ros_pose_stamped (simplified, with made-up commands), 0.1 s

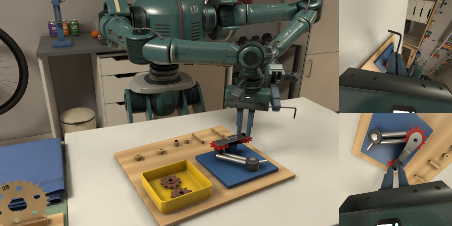R 555 32 888, 0 0 -100, -59 -81 0, 14. L 515 160 926, 80 -35 -49, 45 -19 87, 3. Base. Camera 1187 -393 1271, -87 29 -41, 32 95 -1
right_pose: {position: {x: 0.5548, y: 0.0321, z: 0.8876}, orientation: {x: 0.951, y: -0.309, z: 0.000, w: 0.002}}
right_gripper: {position: 0.0138}
left_pose: {position: {x: 0.5149, y: 0.1603, z: 0.9262}, orientation: {x: 0.722, y: 0.474, z: 0.272, w: 0.424}}
left_gripper: {position: 0.0030}
base: {forward: 0.0000, left: 0.0000, turn_left: 0.000}

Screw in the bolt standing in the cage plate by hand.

right_pose: {position: {x: 0.5554, y: 0.0317, z: 0.8869}, orientation: {x: 0.998, y: -0.057, z: 0.001, w: 0.002}}
left_pose: {position: {x: 0.5146, y: 0.1604, z: 0.9261}, orientation: {x: 0.722, y: 0.474, z: 0.272, w: 0.424}}
left_gripper: {position: 0.0004}
base: {forward: -0.0001, left: -0.0001, turn_left: 0.000}
